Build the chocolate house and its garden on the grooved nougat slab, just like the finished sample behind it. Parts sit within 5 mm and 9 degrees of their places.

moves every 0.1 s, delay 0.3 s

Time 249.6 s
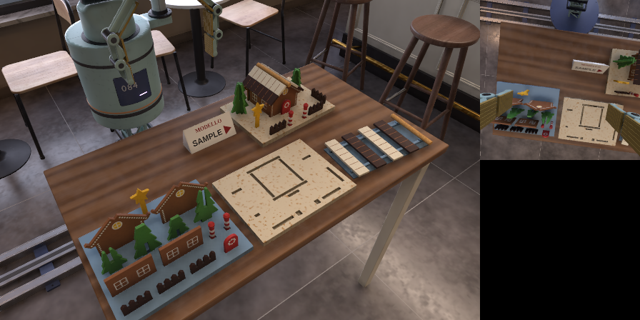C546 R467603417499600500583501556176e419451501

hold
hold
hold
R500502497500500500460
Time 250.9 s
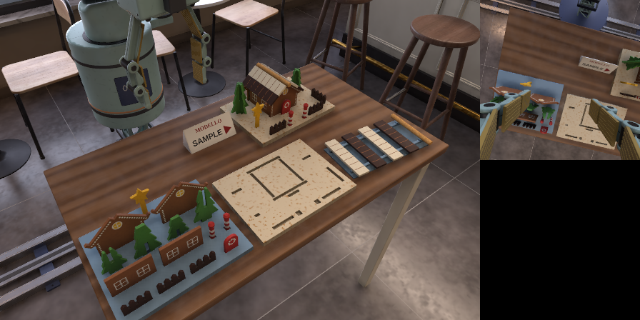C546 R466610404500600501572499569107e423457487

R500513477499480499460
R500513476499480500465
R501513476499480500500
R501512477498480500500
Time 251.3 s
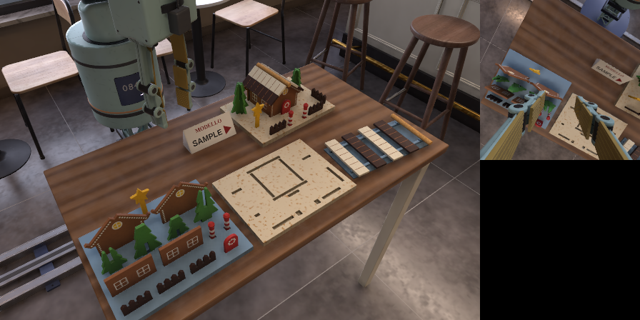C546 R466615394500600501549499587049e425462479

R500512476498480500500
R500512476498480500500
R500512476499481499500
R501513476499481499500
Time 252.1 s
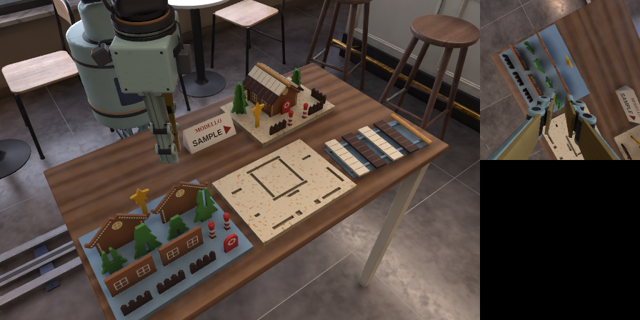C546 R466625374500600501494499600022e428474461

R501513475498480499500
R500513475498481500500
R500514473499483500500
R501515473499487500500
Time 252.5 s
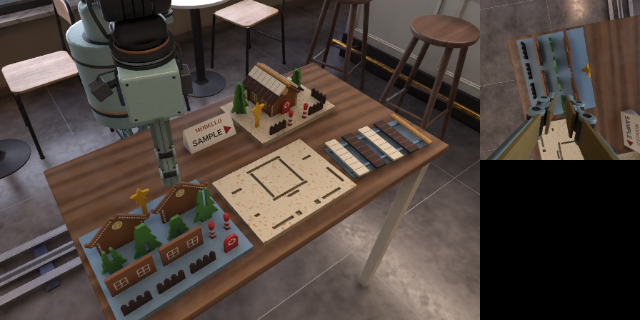C546 R466631365500600501465499594022e430480453

R501513477499491499500
R501510482
R500506488498498500500
R500504493
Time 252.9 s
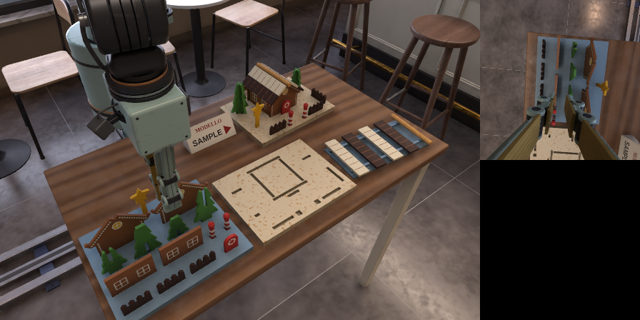C546 R466636354500600501445499584022e431488444

R500501498
hold
hold
hold
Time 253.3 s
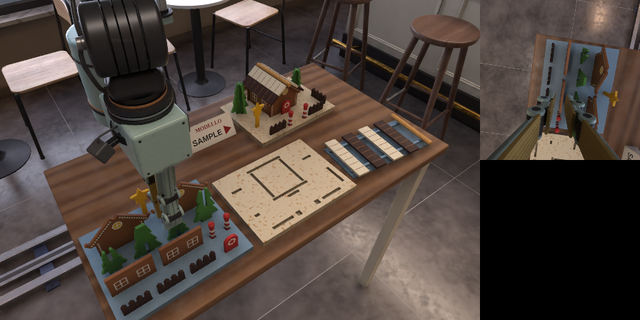C546 R466639349500600501442499582022e431491442

R500504501
R501508502
R502517505
R503524508
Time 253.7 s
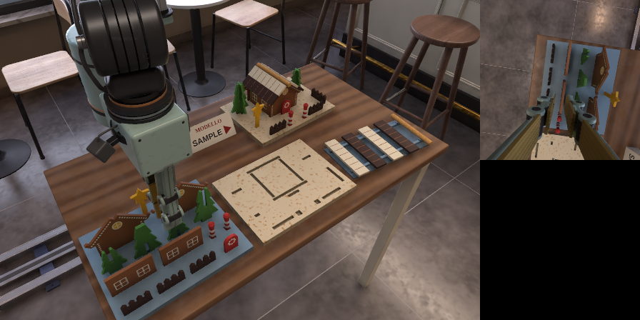C546 R466639349500600500443500582022e431490442

R504535510
R504541509
R503542507500500499500
R501538504
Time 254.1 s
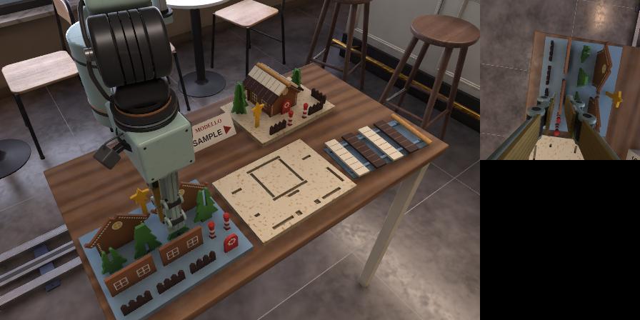C546 R467647352500600500443500582022e433493440

R500529502
R500523501
R500515500
R500509500
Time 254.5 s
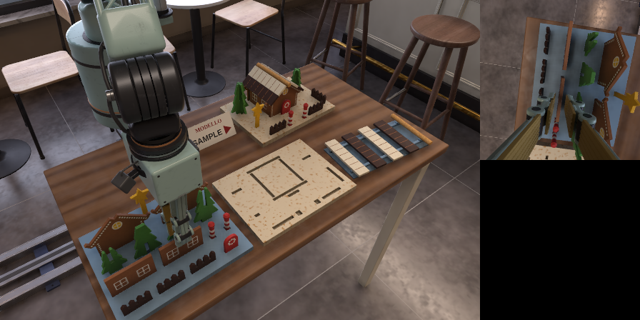C546 R468663354500600501443500582022e436500435

R500505500
R500503500
hold
hold
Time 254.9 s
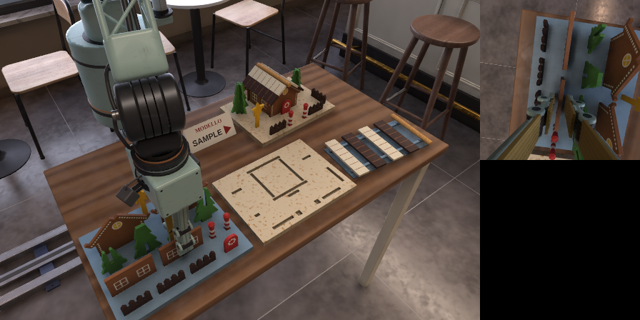C546 R468669354500600500443500582022e437502433

R500500500499500500478
hold
R500500500500500500500
hold
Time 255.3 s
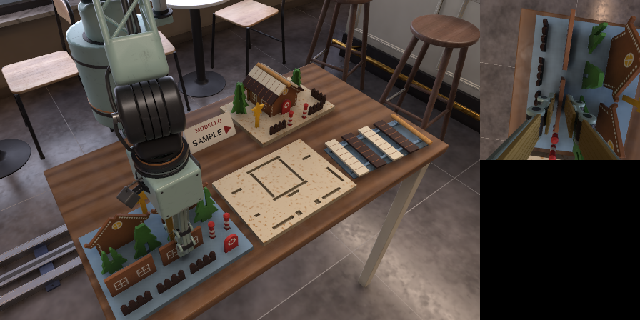C546 R468669354500600500443500582022e437502433

R500500500
hold
hold
hold
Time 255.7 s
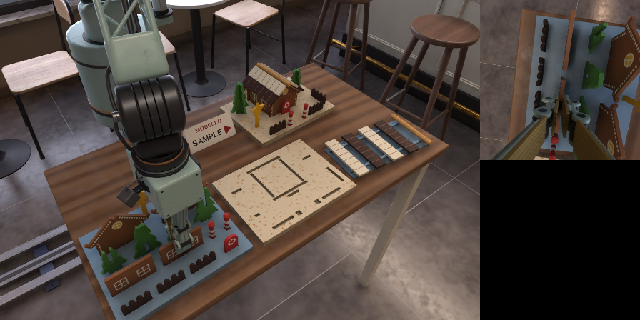C546 R468669354500600500443500582005e437502433

R500496500
R500492500
R500483500
R501476500500501500500
R502466503500502500500
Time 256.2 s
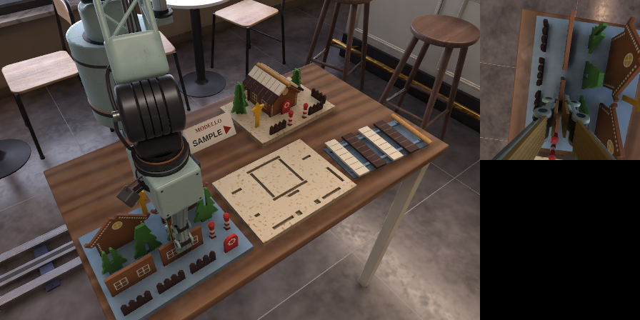C546 R468668354500600500443501582005e436501434

R505459506500505500500
R512456512500510499500
R518457517500514499500
R522465521500517499500
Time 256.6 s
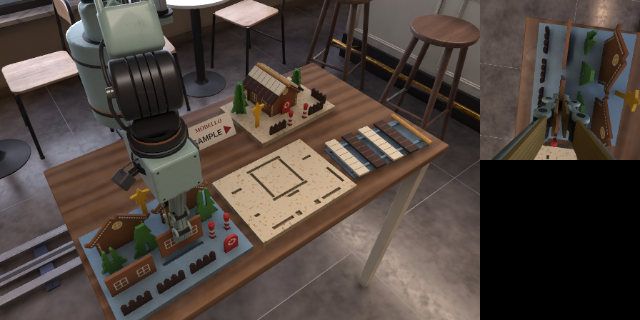C546 R469655355501600499445502584005e435494440

R524472524501518499500
R526480525501519499500
R527485526500519499500
R528490528500519498500
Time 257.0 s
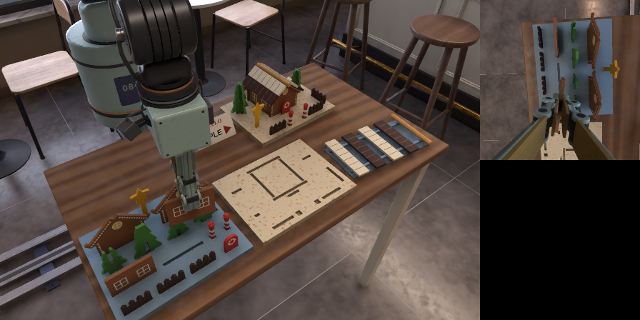C546 R477640363502600497466504594005e436484451

R529492529500518498500
R528494529500518498500
R529497528499519499500
R529499529499519499500
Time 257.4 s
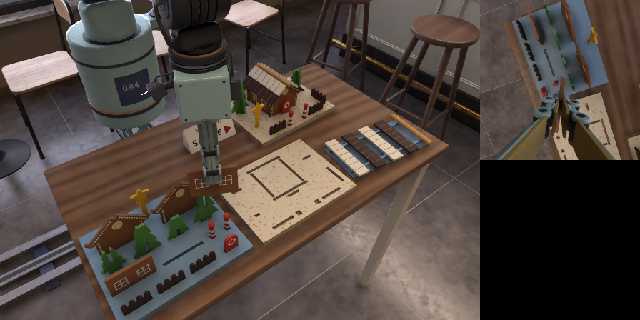C546 R489635375503600495493505600005e441479460

R530500529499519499500
R529502529500519499500
R529502529499519499500
R529504528499518499500
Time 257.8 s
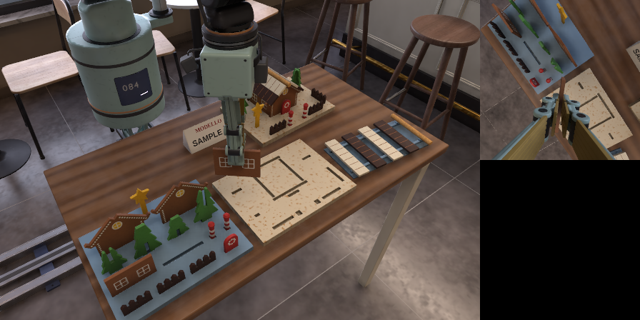C546 R501635386502600492520508598005e447476468

R529506529499518499500
R528508528499519499500
R528510528499519499500
R528512528499519499500
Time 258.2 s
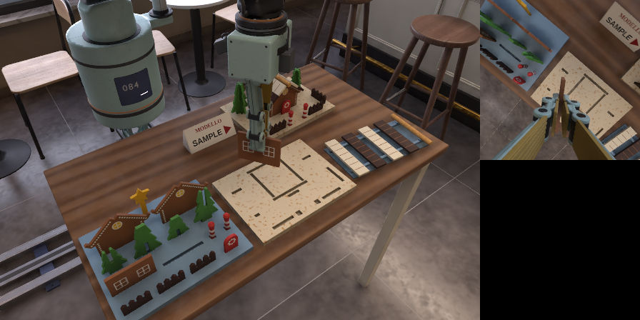C546 R513636398500599489546509588005e455475475

R527516527499518499500
R527523527499518500500
R526530526499517500500
R521536521499514500500
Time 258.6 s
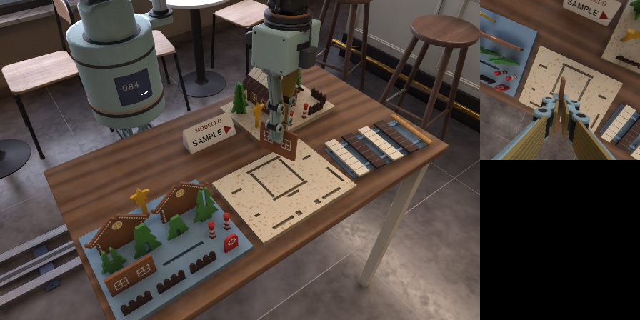C546 R524641409497599487568511573005e464477480

R515537515499509499500
R508532508500505498500
R504525504
R500518501
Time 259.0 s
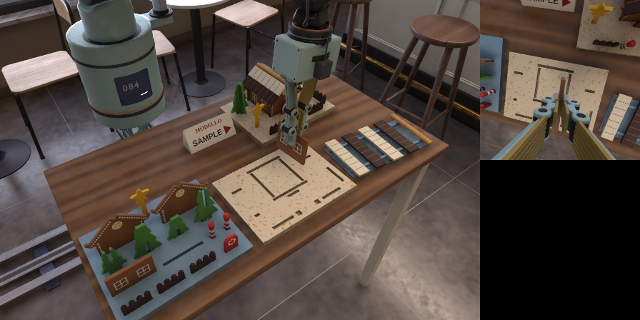C546 R533655417493599486581513557005e476485481

R500513500
R500507500500500500500
R500503500
hold
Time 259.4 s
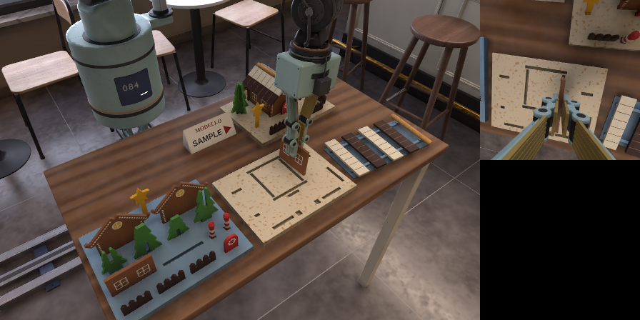C546 R534664418495599487582512556005e480490478

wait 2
R500501500
R500503500
R500505500
R501504501
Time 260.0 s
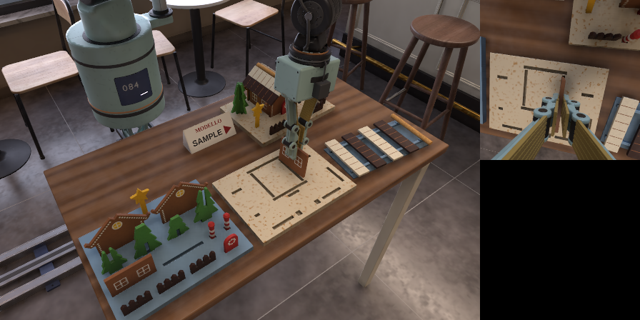C546 R534665418494599487582512556005e481490478

R501502501
R499501502
R498501502
R497502500503500498500
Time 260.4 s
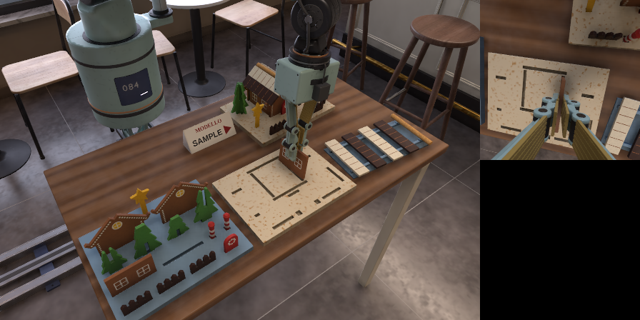C546 R534666419494599487582512556005e481491477

R498502497506500497500
R497504496508501497500
R498505496508500497500
R498505497506500497500
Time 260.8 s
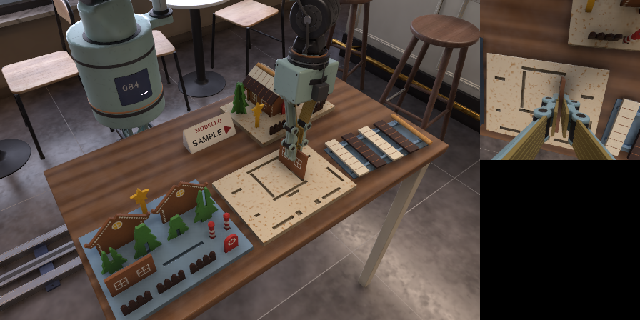C546 R534667419496599488582510556005e480491476

R499504498504500498500
R500503499502500499500
R500501499501500499500
hold
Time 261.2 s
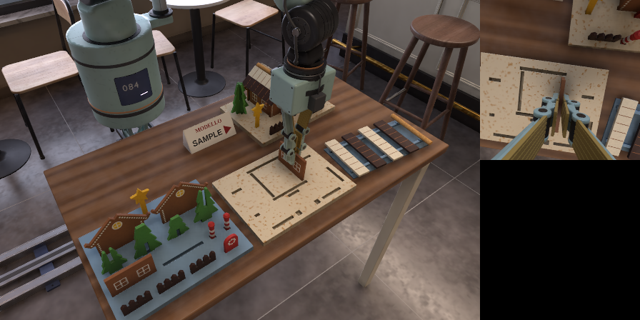C546 R533668417499600498583501556005e478494470

R500500500
hold
R501500500500500501516
hold
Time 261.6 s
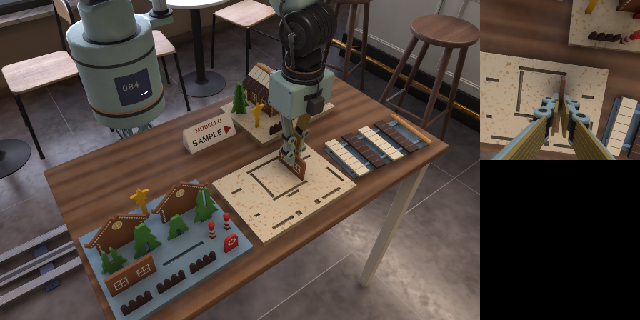C546 R533669417500600500583500556005e478494469

hold
hold
hold
hold
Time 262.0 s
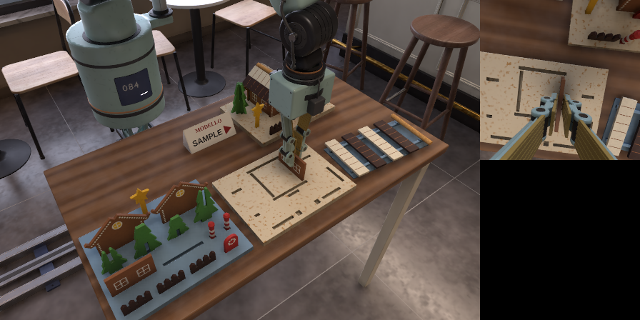C546 R533669417500600500583500556022e478494469

R499497500
R499492500
R500483500
R500475500
R498465498500498500500
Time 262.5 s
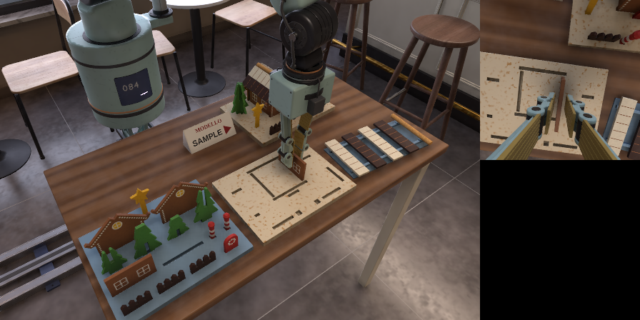C546 R533668417500600500583500556022e477493470

R494458494500495500500
R486455487500491500500
R479456481501487500500
R473463475501483500500
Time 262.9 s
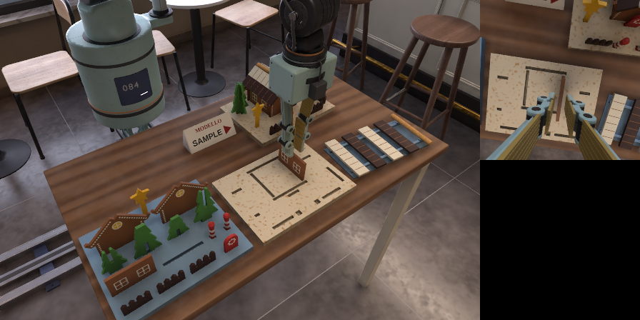C546 R532654416500600499581500559022e472486474

R470472472501481501500
R467482470500480501500
R466489468500480501500
R465494468500480501500
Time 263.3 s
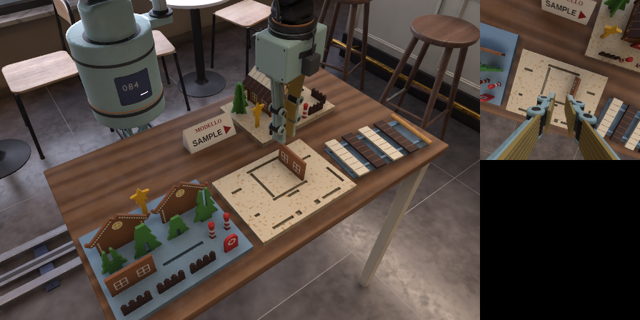C546 R522639407501600500566500575022e460478475

R465498467500481501500
R464500467499481501500
R464502467499481501500
R465505468499480501500
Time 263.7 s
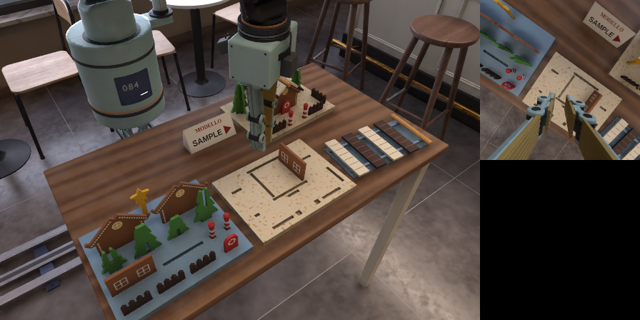C546 R508636394501600501542499591022e452478468

R465507468499480501500
R465508468499481501500
R465508469499481501500
R465509469499481501500
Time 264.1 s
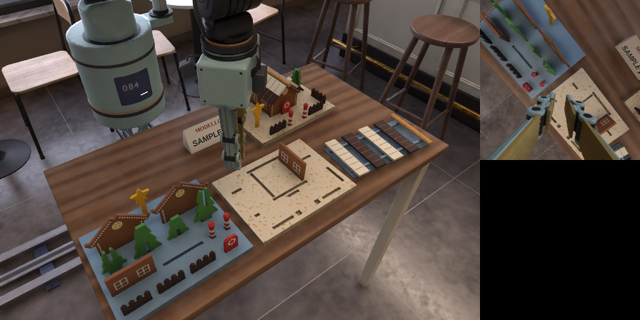C546 R493637381501600501514499599022e444480461

R466509469499481501500
R466509468499480501500
R465510468499480501500
R464509467498481500500
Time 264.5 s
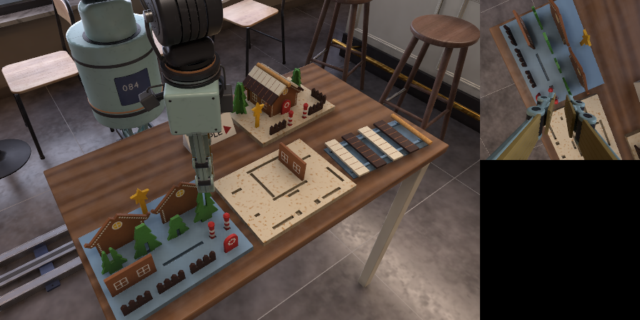C546 R479640368501600501486499599022e438484452

R464510467498481500500
R462511465499482501500
R461510464499484501500
R464510467498489501500
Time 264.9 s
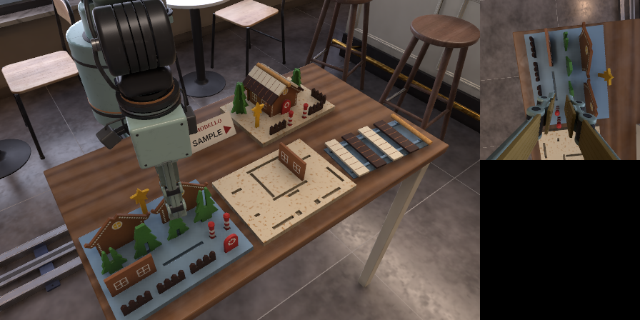C546 R464644355501600501459499591022e430489443

R470508473498493500500
R478506480
R484504485498499501500
R491502492
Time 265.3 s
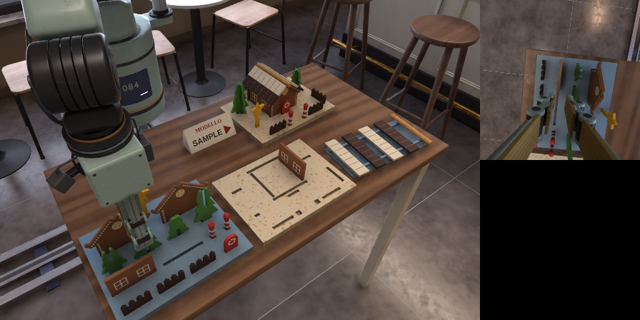C546 R449648342501600502443499582022e423496434

R495501495499500501500
hold
hold
hold
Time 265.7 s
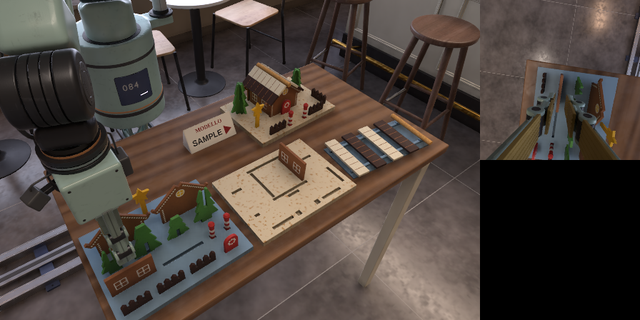C546 R445649338501600501442500582022e420498432

R501504500
R501509500
R501516501499500500500
R500522501
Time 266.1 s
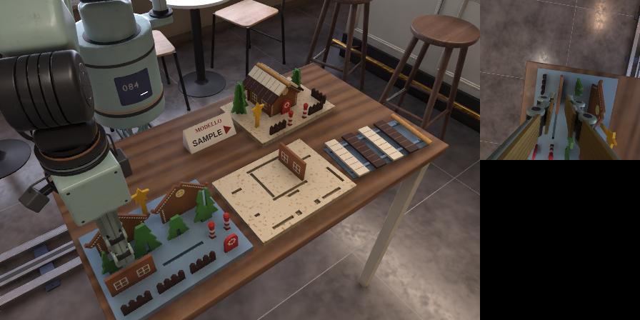C546 R444650338500600501442500582022e420498431

R500528501
R500532500
R501528500499500500500
R501521500
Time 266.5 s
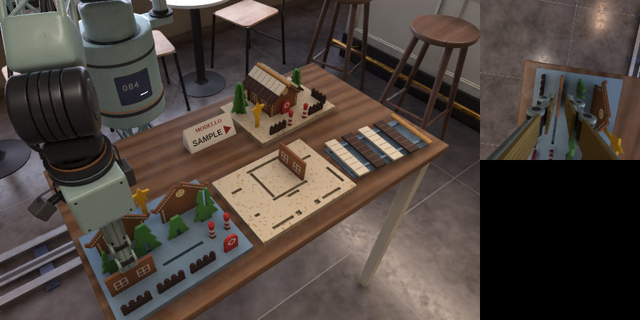C546 R445658338500600500442500582022e421502429

R500513500
R499509500
R500505500
R500502500
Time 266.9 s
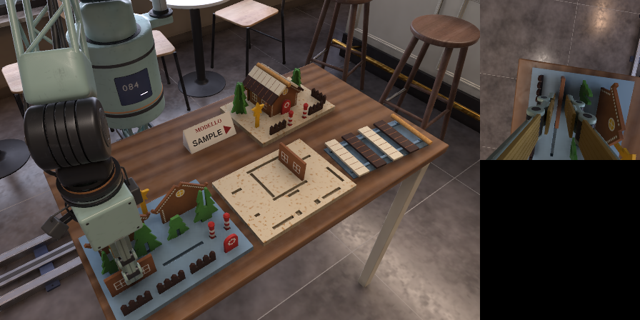C546 R445668338500600500442500582022e423507425

hold
hold
R500500500500500500478
hold
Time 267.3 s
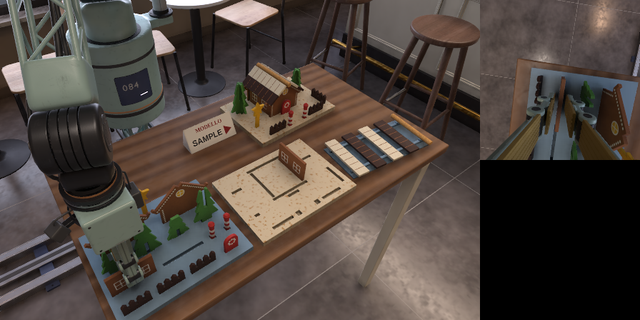C546 R445669338500600499442501582022e423507425

hold
hold
hold
hold
hold
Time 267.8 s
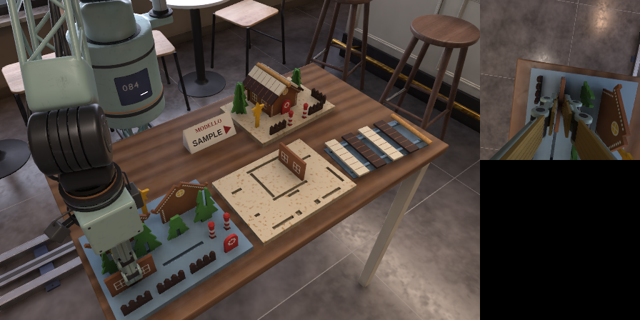C546 R445669338500600499442501582006e423507425

hold
R500496500
R500491501
R500483501
R501476501
R503467502501502500500
